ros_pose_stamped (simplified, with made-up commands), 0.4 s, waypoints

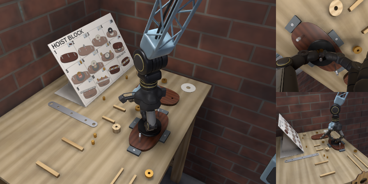R 580 198 51, 1 0 -100, 88 -48 1, 17, tips 0 -21 158, 30 125 157, 0 19 160, -30 125 157. Camera 160 645 688, 56 -54 -63, -68 -73 2
pose: {position: {x: 0.5805, y: 0.1981, z: 0.0509}, orientation: {x: 0.859, y: 0.512, z: 0.005, w: 0.002}}
gripper: {position: 0.0165}
thumb: {thumb_x: 0.0000, thumb_y: -0.0210, thumb_z: 0.1581}
index: {index_x: 0.0303, index_y: 0.1251, index_z: 0.1567}
middle: {middle_x: 0.0000, middle_y: 0.0188, middle_z: 0.1603}
ring: {ring_x: -0.0303, ring_y: 0.1245, ring_z: 0.1571}

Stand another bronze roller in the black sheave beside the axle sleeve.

pose: {position: {x: 0.6470, y: 0.3459, z: 0.0566}, orientation: {x: 0.780, y: 0.626, z: 0.003, w: 0.001}}
gripper: {position: 0.0173}
thumb: {thumb_x: 0.0000, thumb_y: -0.0216, thumb_z: 0.1580}
index: {index_x: 0.0303, index_y: 0.1245, index_z: 0.1570}
middle: {middle_x: 0.0000, middle_y: 0.0192, middle_z: 0.1603}
ring: {ring_x: -0.0303, ring_y: 0.1250, ring_z: 0.1567}
